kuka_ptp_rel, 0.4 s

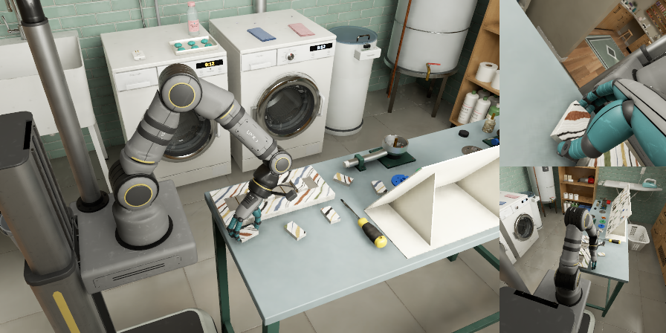R joints -4 25 -12 117 -9 74 162, 317 -82 15, 0 0 -100, -97 -25 0, 52, tips 13 7 105, 18 71 105, 4 72 106. Torso joints 537. Base. Camera 58 -805 823, 28 74 -61, 94 -35 -1

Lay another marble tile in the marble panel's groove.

PTP_REL {A1 -0.34, A2 -2.47, A3 -0.22, A4 -0.12, A5 -0.59, A6 2.44, A7 -0.46}
GRIP(36.6)
SET_thumb({thumb_x 0.0, thumb_y 1.2, thumb_z -1.0})
SET_index({index_x 0.0, index_y -2.0, index_z -1.0})
SET_middle({middle_x 0.0, middle_y -3.4, middle_z -0.8})
